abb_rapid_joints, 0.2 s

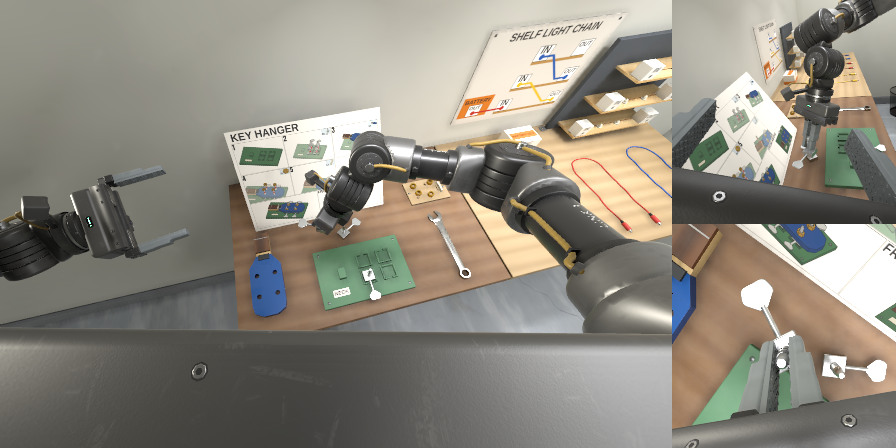R joints 65 9 -87 92 -66 -30 -82, 480 43 117, 17 32 -93, 89 -45 0, 10. L joints -30 58 23 130 -32 28 -147, 379 296 356, 47 -88 -7, -83 -41 -39, 110. Torso joints 885. Base. Camera 117 2 744, 50 0 -87, 1 -100 0
T_ROB_R: MoveAbsJ [65.0,8.6,-87.5,91.8,-66.0,-30.0,-81.8], vmax, fine, tool0;
T_ROB_R: g_MoveTo 10.3;
T_ROB_L: MoveAbsJ [-30.0,58.1,23.4,129.7,-32.0,28.0,-146.9], vmax, fine, tool0;
T_ROB_L: g_MoveTo 110.0;
Set_torso [884.8];
Set_base [0.0,0.0,0.0];

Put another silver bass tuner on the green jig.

T_ROB_R: MoveAbsJ [64.0,11.5,-86.8,97.7,-69.5,-35.0,-69.2], vmax, fine, tool0;
T_ROB_R: g_MoveTo 0.0;
T_ROB_L: MoveAbsJ [-30.1,58.0,23.5,129.7,-32.0,28.0,-146.9], vmax, fine, tool0;
